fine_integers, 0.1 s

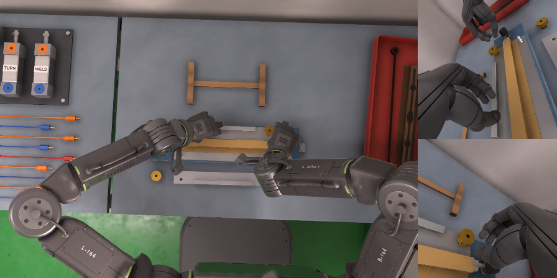R 436 -55 95, 7 -3 -100, 93 -36 8, 9, tips 13 31 103, 19 52 104, 5 53 104, -9 34 55, -18 33 50. L 438 120 94, 3 -5 -100, -41 91 -6, 18, tips 13 -25 104, 19 -55 106, 5 -55 105, -8 -33 56, -18 -33 50. Base. Camera 300 108 1240, 11 1 -99, 3 -100 0
43634,-5495,9519,25350,17439,626,912,1348,3068,10253,1937,5227,10434,512,5254,10375,-861,3371,5489,-1804,3290,4957,43818,12034,9383,-6496,30518,-940,1787,1255,-2488,10391,1949,-5531,10564,521,-5541,10514,-845,-3348,5551,-1788,-3259,5014,0,0,0

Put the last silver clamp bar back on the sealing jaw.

43197,-5948,9478,23181,20073,1061,2261,1265,2134,10469,1977,5676,10557,502,5681,10539,-867,3361,5588,-1790,3275,5055,43000,10030,9430,-11060,29054,-1422,2259,1223,-2138,10452,1958,-5658,10593,516,-5668,10552,-856,-3355,5584,-1817,-3240,4982,1,-9,-1
